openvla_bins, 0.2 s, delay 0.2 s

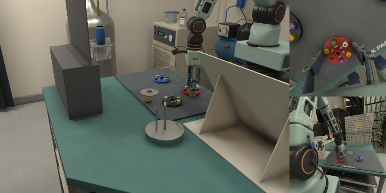R 211 -37 1162, 0 91 41, 1 -41 91, 83. Base. Camera 470, 0 -91 -41

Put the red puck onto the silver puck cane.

118 110 109 128 155 140 135 128 128 128
